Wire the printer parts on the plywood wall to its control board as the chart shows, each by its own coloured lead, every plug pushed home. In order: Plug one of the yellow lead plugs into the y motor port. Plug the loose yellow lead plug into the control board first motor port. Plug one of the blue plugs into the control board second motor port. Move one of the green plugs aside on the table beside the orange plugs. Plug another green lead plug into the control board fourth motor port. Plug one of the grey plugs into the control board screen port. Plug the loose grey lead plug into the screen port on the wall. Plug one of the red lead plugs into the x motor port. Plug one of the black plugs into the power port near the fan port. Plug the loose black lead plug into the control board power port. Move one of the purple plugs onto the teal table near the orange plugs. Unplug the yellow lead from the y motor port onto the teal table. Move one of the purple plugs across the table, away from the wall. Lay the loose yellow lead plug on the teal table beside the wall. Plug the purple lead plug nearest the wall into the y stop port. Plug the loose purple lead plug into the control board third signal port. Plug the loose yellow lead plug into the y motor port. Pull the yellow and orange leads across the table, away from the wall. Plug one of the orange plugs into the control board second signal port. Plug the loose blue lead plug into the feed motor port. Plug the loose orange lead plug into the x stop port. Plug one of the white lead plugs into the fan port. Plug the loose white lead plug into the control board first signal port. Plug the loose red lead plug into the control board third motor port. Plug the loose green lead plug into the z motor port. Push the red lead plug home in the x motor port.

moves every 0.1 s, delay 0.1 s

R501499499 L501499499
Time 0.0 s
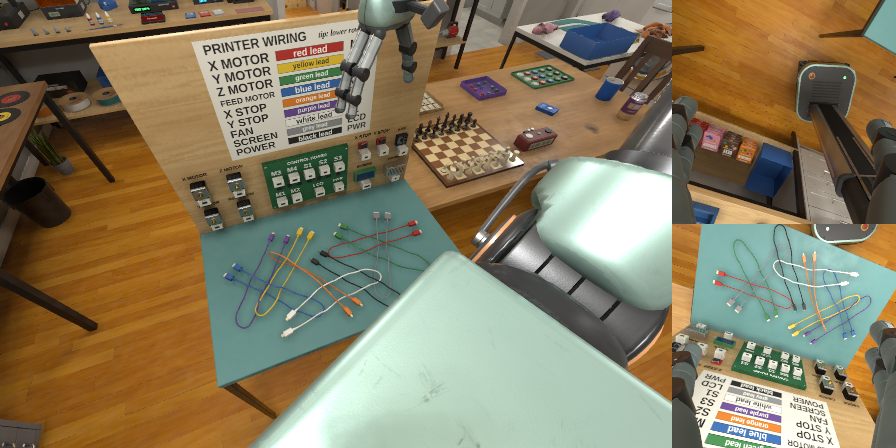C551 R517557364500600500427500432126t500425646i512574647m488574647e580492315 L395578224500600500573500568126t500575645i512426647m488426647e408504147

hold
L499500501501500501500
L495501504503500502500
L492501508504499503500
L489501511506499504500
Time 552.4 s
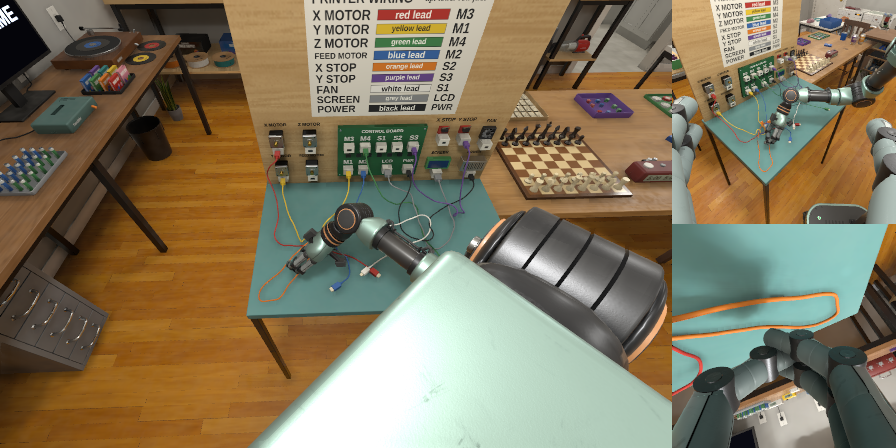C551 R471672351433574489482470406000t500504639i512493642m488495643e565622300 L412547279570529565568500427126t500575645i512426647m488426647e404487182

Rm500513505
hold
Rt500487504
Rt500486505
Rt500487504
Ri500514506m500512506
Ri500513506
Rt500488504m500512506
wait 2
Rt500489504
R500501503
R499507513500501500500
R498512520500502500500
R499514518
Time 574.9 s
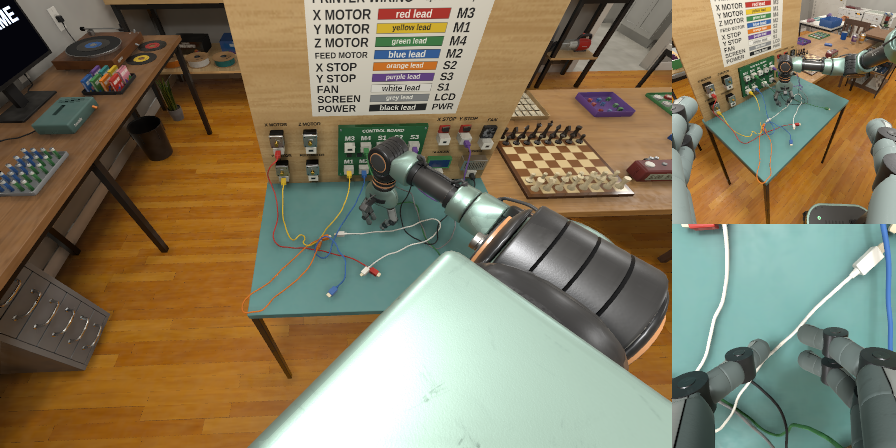C551 R529666384500600499423500563021t500480646i512519647m488518647e577602322 L412546279570529565568500427126t500575645i512426647m488426647e402487181

B523546500
B526553500
B528559499
B528559499
B527557500
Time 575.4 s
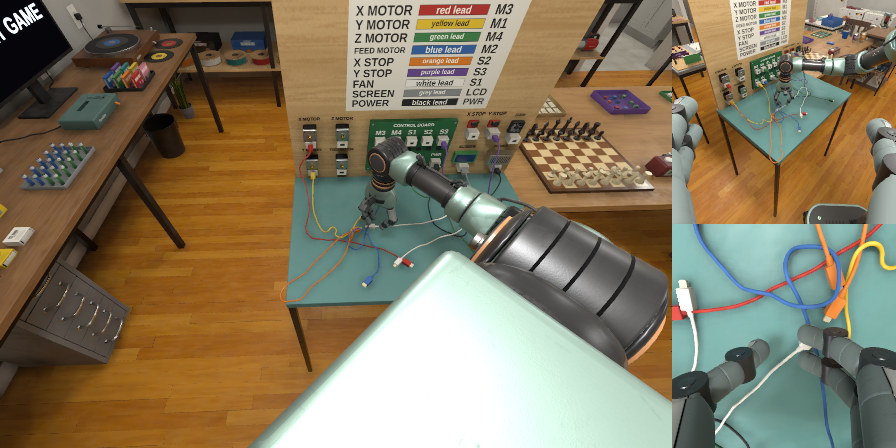C551 R530665384500600499423501563021t500480646i512519647m488518647e579602322 L412547279570529565568500427126t500575645i512426647m488426647e404488181

R502499499 B525552500
B521545500
B517535500
B512525500
B506512500
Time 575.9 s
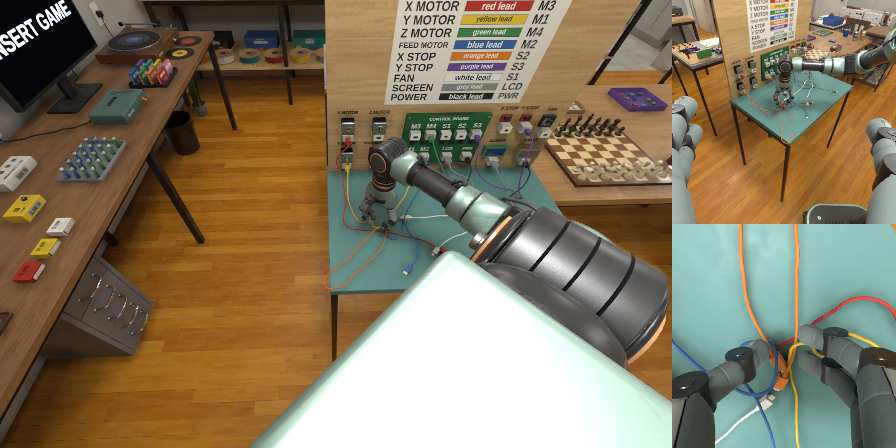C551 R531665384500600499423501563021t500480646i512519647m488518647e581602323 L412547279570529565568500427126t500575645i512426647m488426647e406487182

hold
hold
hold
hold
hold
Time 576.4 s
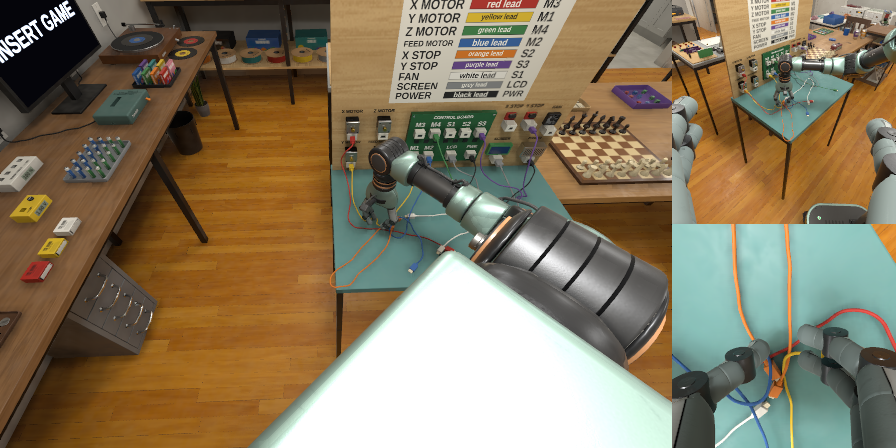C551 R530665384500600499423500563021t500480646i512519647m488518647e578602322 L412546279570529565568500427126t500575645i512426647m488426647e403487181

hold
hold
hold
hold
hold
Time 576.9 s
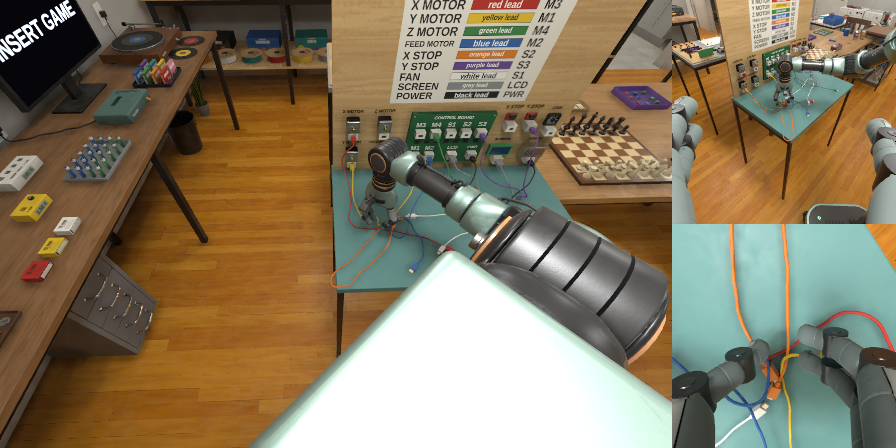C551 R530665384500600499423501563021t500480646i512519647m488518647e580602322 L412547279570529565568500427126t500575645i512426647m488426647e404487181

R496511497
R493523496501500500500
R493527494
R495525494
R498519496
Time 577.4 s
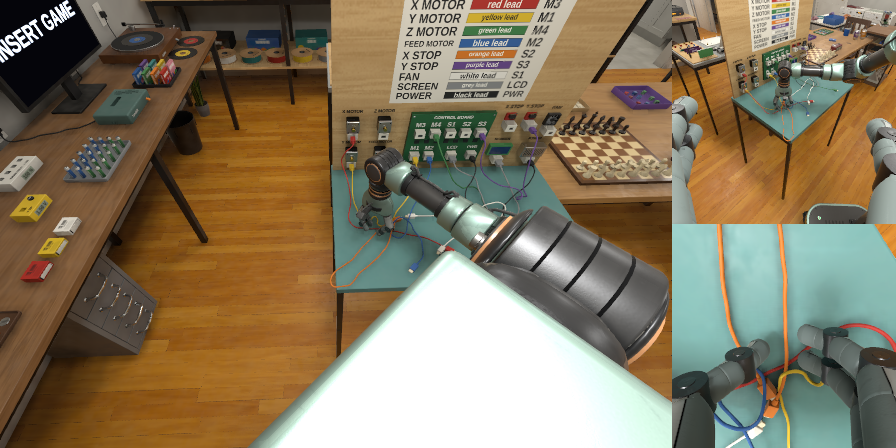C551 R528673383500600500423500564021t500480646i512519647m488518647e575607319 L412547279570529565568500427126t500575645i512426647m488426647e404487181

R500514498
R501508499
R500505499
hold
hold
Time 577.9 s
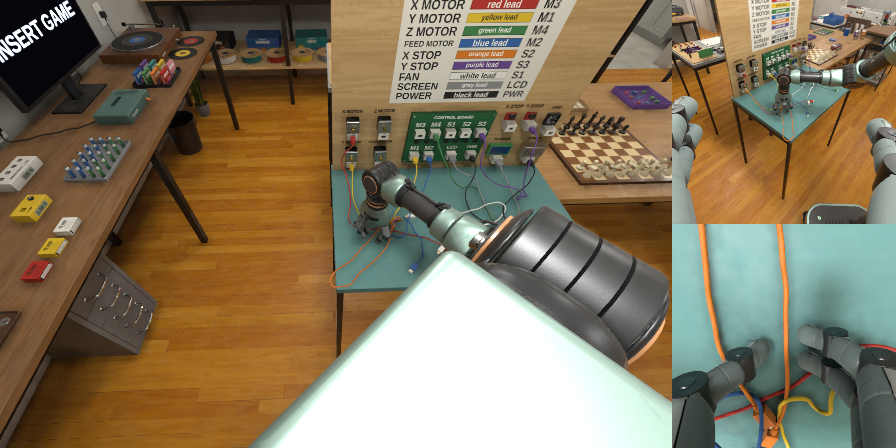C551 R527680382500600500423500563021t500480646i512519647m488518647e572611317 L412547279570529565568500427126t500575645i512426647m488426647e404487181

hold
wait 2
R500500499
hold
R500500499
R501500499
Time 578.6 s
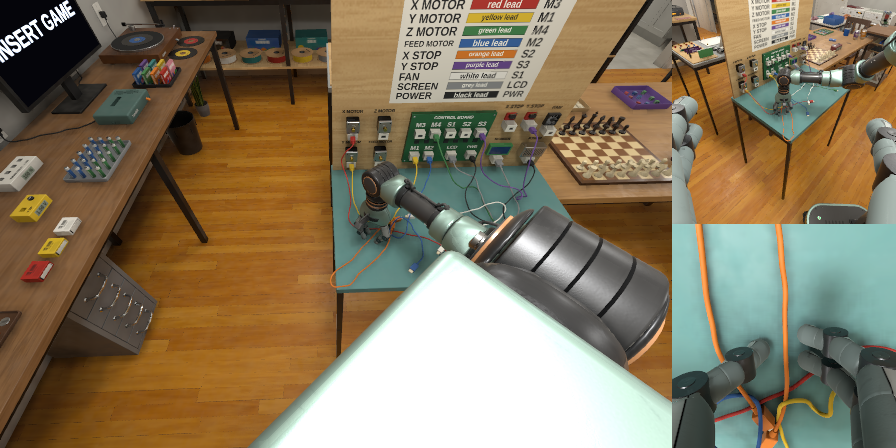C551 R527681383500600500423500563021t500480646i512519647m488518647e572611317 L412547279570529565568500427126t500575645i512426647m488426647e404487181

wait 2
Rt500501500i500491500m500491500
Rt500515499i500488499m500488499
Rt500517498i500488498m500487498
Ri500490498m500489498
Ri500496499m500496499
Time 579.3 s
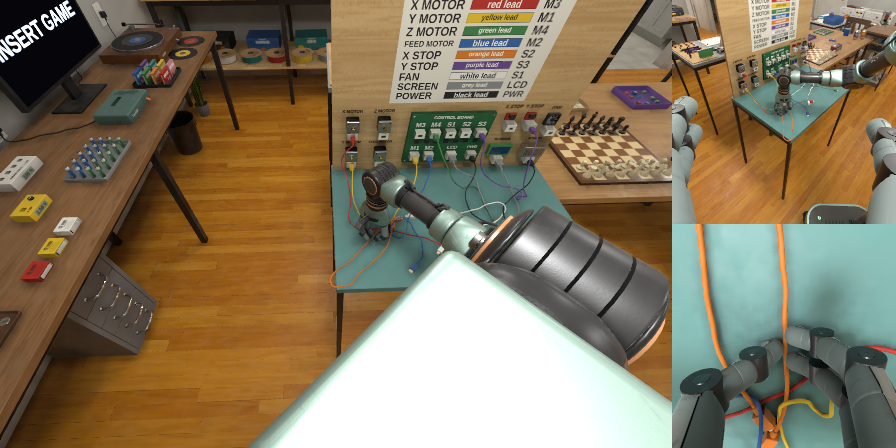C551 R527681382500600500423500563000t500493645i512508646m488507646e572611317 L412547279570529565568500427126t500575645i512426647m488426647e404487181

Rt500504499i500499500m500499500
R500499499t500505499
Rt500506498
Rt500506498m500499499
Rt500506498
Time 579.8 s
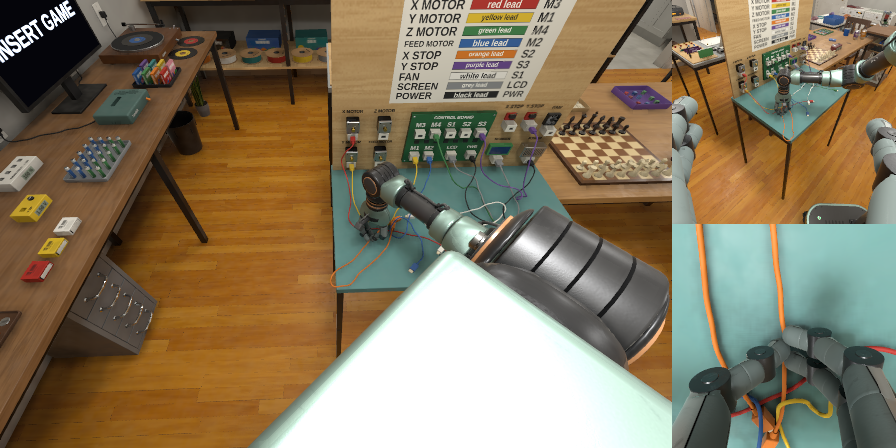C551 R527681382500600500423500563000t500497645i512507646m488508646e572611317 L412547279570529565568500427126t500575645i512426647m488426647e404487181

Rm500498498
hold
Rm500498499
Rm500499500
hold
R500499499
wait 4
R499500499500499500500
R499501500
R500501499
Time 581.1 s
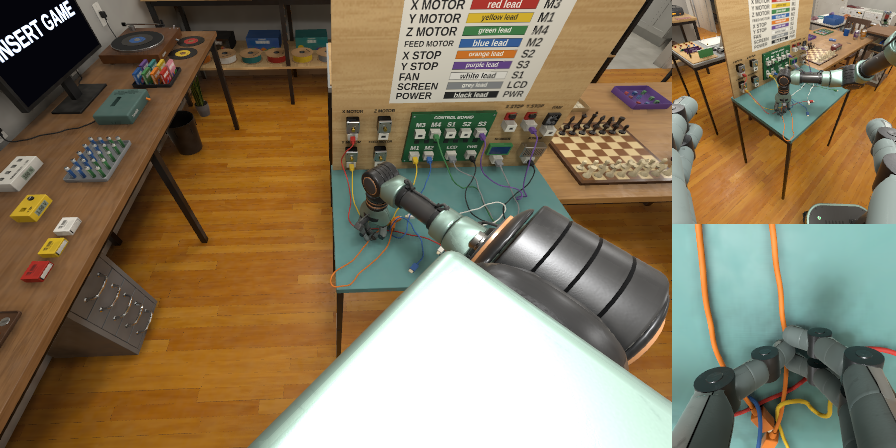C551 R527681383500600500422500563000t500500644i512507646m488507646e571611317 L412547279570529565568500427126t500575645i512426647m488426647e404487182

R498501497500501500500
R495501492500503500500
R493500488500505501500
R492501487500506500500
R492501487500506500500
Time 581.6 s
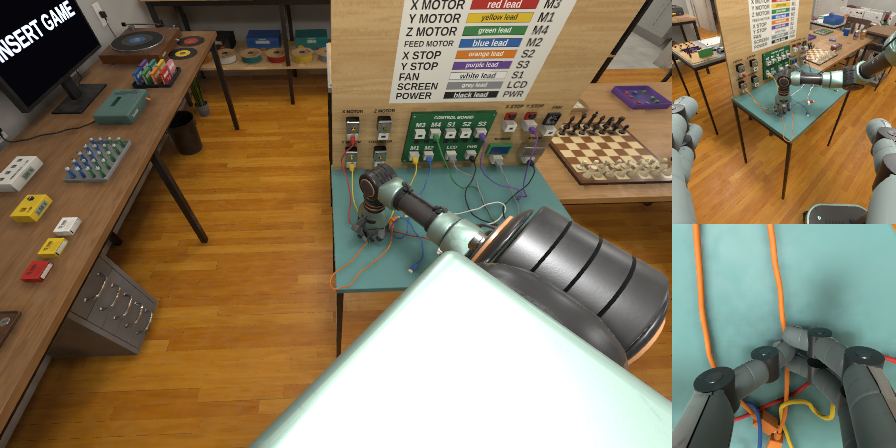C551 R525681380500600500425500566000t500500644i512507646m488507646e571612316 L412547279570529565568500427126t500575645i512426647m488426647e404487181

R491500486500506500500
R491501486499506500500
R491501486499506501500
R492500487500505501500
R492501486500505500500
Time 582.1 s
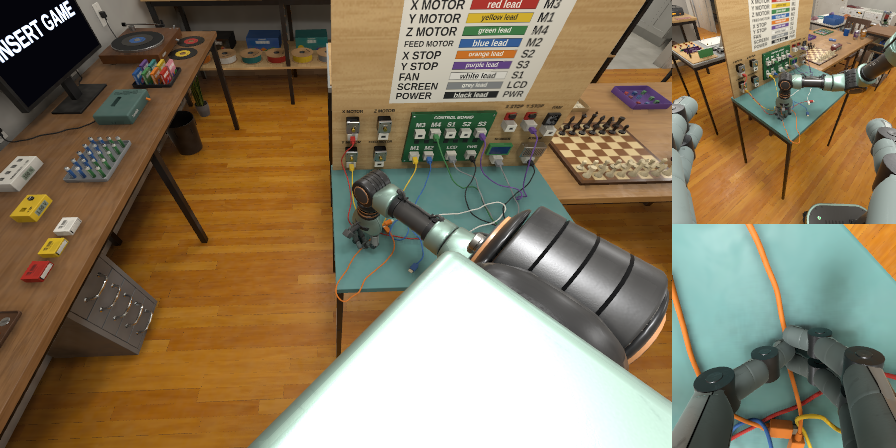C551 R521681375500600500432500573000t500500644i512507646m488508646e570614313 L412547279570529565568500427126t500575645i512426647m488426647e404487182

R492501486500506500500
R492500486499506500500
R494500489499505500500
hold
hold
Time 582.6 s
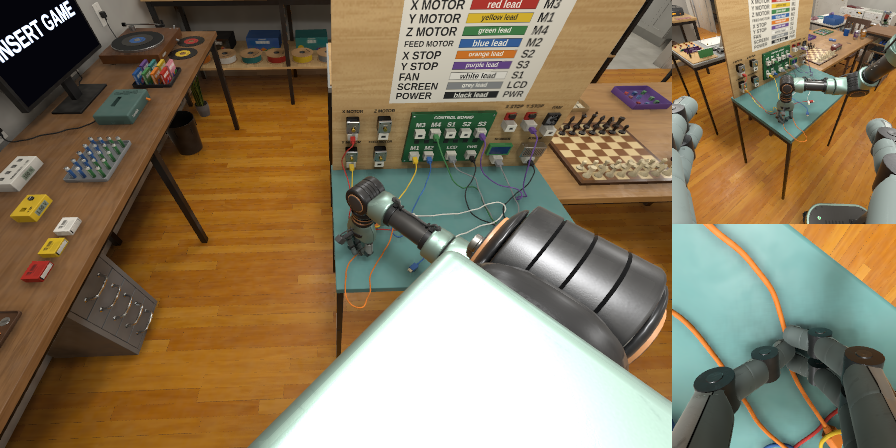C551 R517681369500600500439500580000t500500644i512508646m488508646e570617309 L412547279570529565568500427126t500575645i512426647m488426647e404487182

hold
hold
hold
hold
R500501498
R497501495500499500500
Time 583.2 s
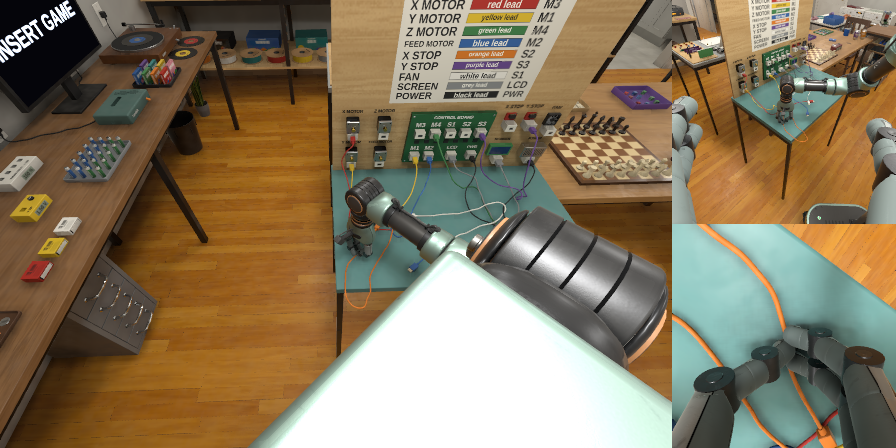C551 R517681369500600500440500580000t500500644i512508646m488508646e570617309 L412547279570529565568500427126t500575645i512426647m488426647e404487182

R494501491500498501500
R491501489500498501500
R490500488500498500500
R490500487500497500500
R491500488500497500500
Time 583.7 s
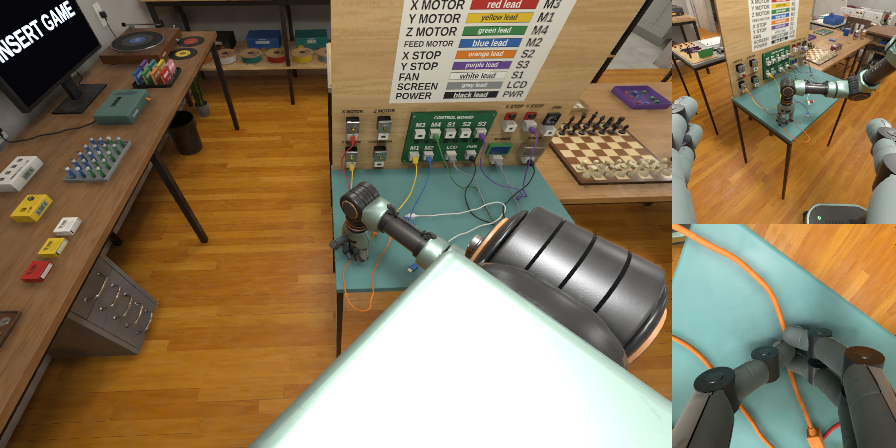C551 R513681364500600500438500578000t500500644i512508646m488508646e568619307 L412547279570529565568500427126t500575645i512426647m488426647e404487182

R491501488500497500500
R491500488
R490500487499498500500
R491501488499497500500
R493501492
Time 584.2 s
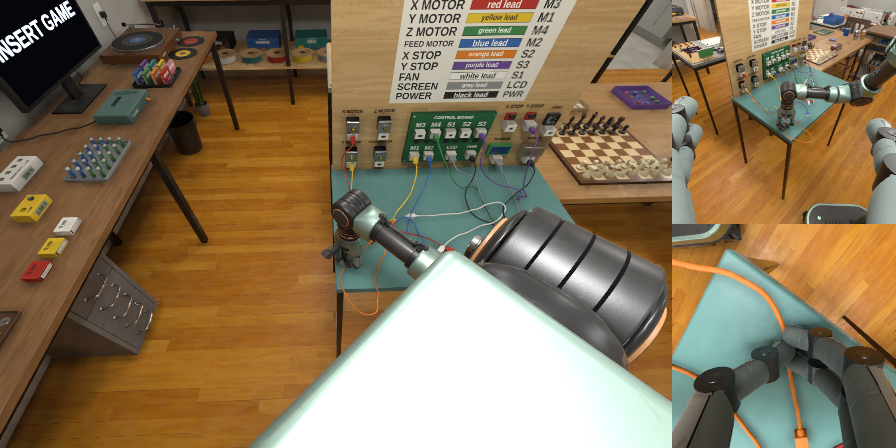C551 R508681359500600500434500575000t500500644i512508646m488508646e564622302 L412547279570529565568500427126t500575645i512426647m488426647e404487182

hold
hold
hold
R502490499503502498500t500486502i500504501m500504501
R504481502507505495500t500475501i500514501m500514501
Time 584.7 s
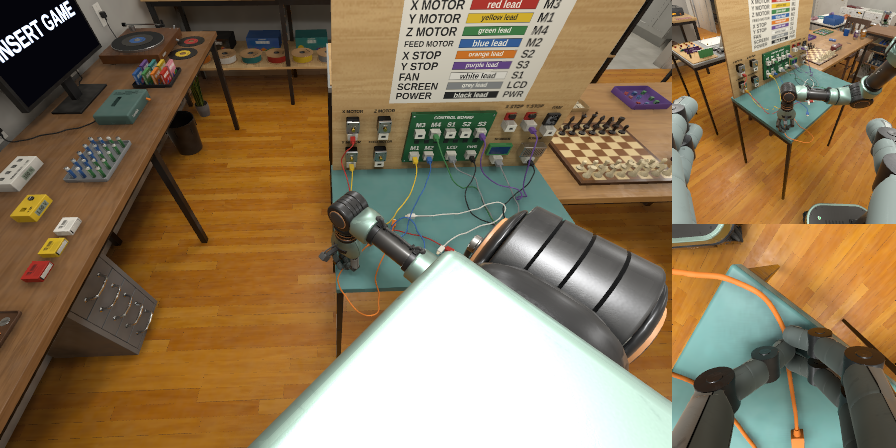C551 R507681358500600500433500574000t500500644i512508646m488508646e563623301 L412547279570529565568500427126t500575645i512426647m488426647e404487182

R509477509513510490500t500478501i500513500
R514479515519515485500t500489500i500509500m500509500
R517481519522517481500t500499500i500503500m500503500
R519482520522518479500
R517485520521518478500
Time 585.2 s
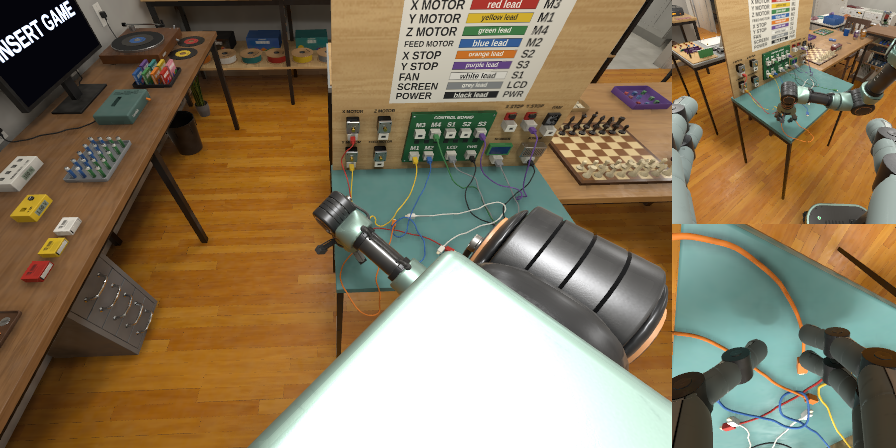C551 R514670365527593526451490586024t500479645i512520647m488520647e557626296 L412547279570529565568500427126t500575645i512426647m488426647e404487182

R515491517519517479500
R512502513513512484500
R510511509508507489500
R506509504
R502503501
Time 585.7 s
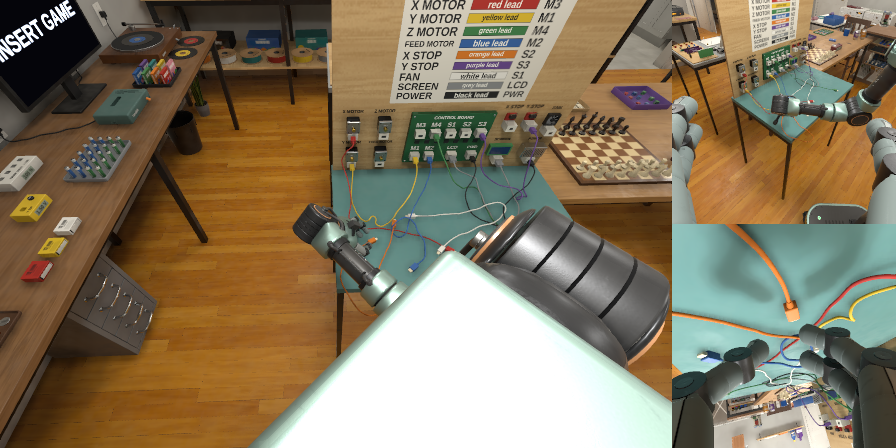C551 R521670372558573536467481592023t500480645i512520647m488520647e542629292 L412547279570529565568500427126t500575645i512426647m488426647e404487182

hold
R501500499
hold
hold
R501500500
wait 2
R501499500
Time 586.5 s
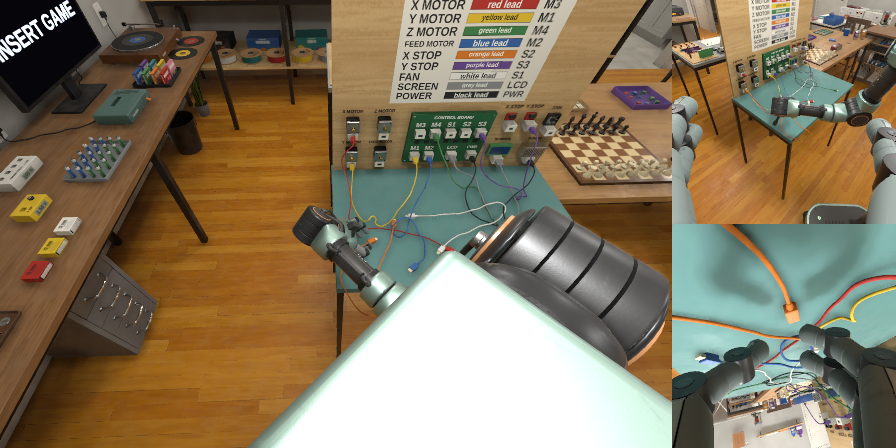C551 R521670372558573537467480592023t500480645i512520647m488520647e541629292 L412547279570529565568500427126t500575645i512426647m488426647e404487182

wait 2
R504505505500503500500
R506510511500507500500
R507512513500512500500
R507511512500514500500
R508512508500511500500
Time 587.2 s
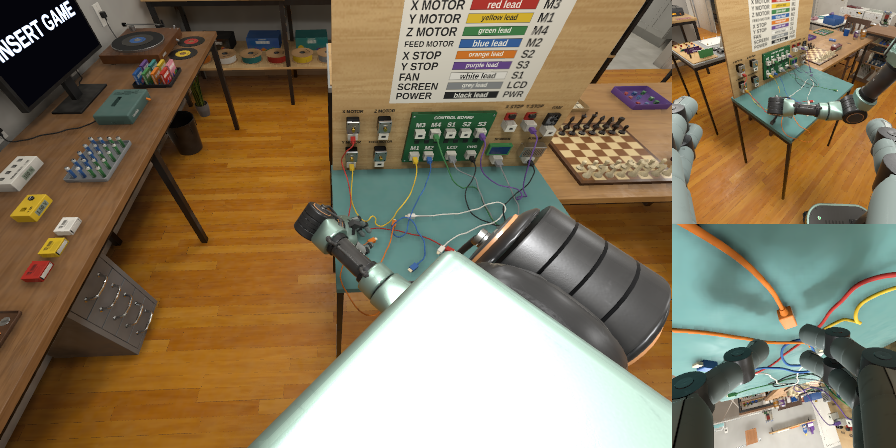C551 R523675377562573529478480596023t500480645i512520647m488520647e538626300 L412547279570529565568500427126t500575645i512426647m488426647e404487182

R508512505
R506511502
R504508500
hold
R500501500500500500500
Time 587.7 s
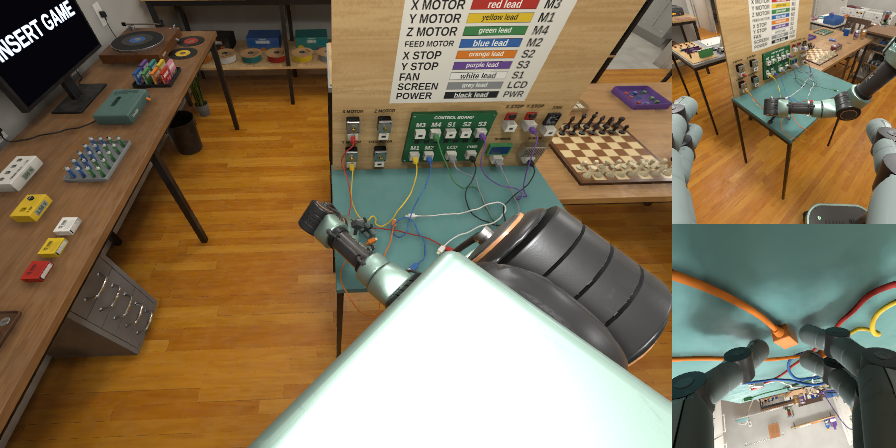C551 R526680379564573525485480597023t500480645i512520647m488520647e538626303 L412547279570529565568500427126t500575645i512426647m488426647e404487181

hold
hold
Rt500503500i500495500m500496500
Rt500504500m500495500
Rt500504500i500495500m500495500
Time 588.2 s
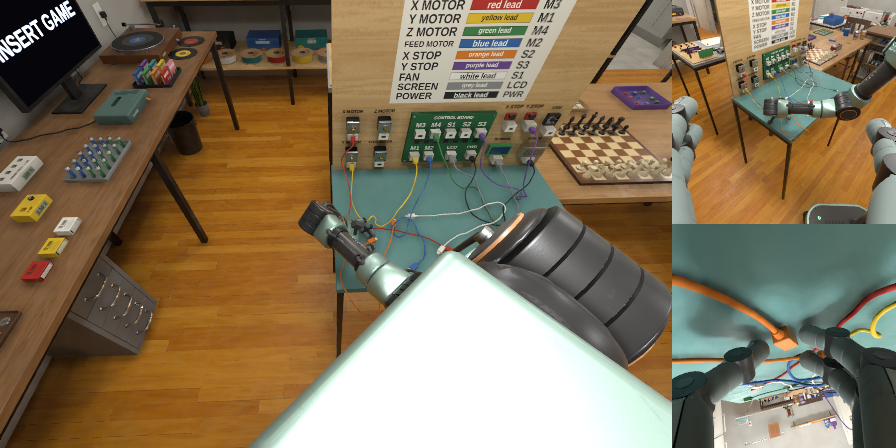C551 R526680379564573524485480597022t500480645i512519647m488519647e538625303 L412547279570529565568500427126t500575645i512426647m488426647e404487182

R501500499t500504500i500494500m500495500
Rt500504500i500494500m500495500
Rt500504500i500493499m500495500
Rt500504500i500492499m500495500
Rt500504500i500492499m500495500
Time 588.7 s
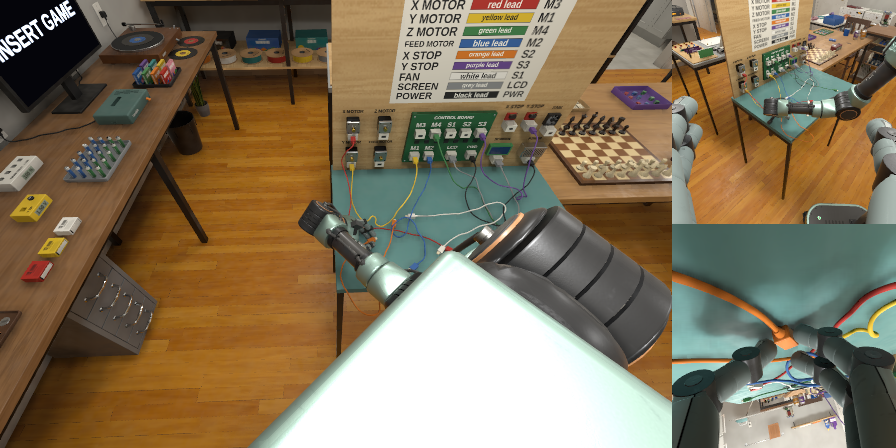C551 R526680379564573525485480597010t500486645i512515648m488512647e538625303 L412547279570529565568500427126t500575645i512426647m488426647e404487182

Rt500499500i500497499m500495500
Rt500501500i500496499m500499500
Rt500512495i500487495m500492496
Rt500524487i500478490m500485491
Rt500529482i500472486m500479488
